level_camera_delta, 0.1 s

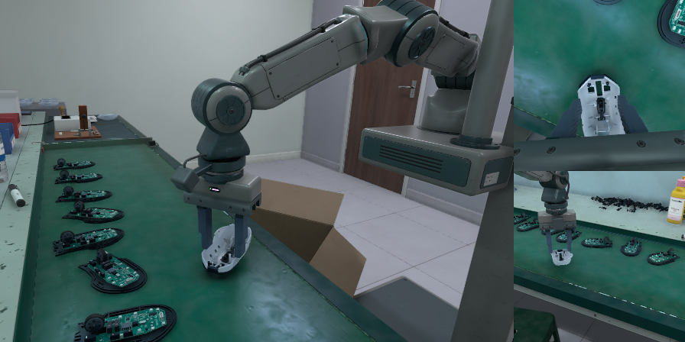R -44 270 482, 2 100 7, -93 -1 37, 49. Camera 314, 1 29 96, 100 -4 0

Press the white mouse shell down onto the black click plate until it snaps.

R499506497500500500500
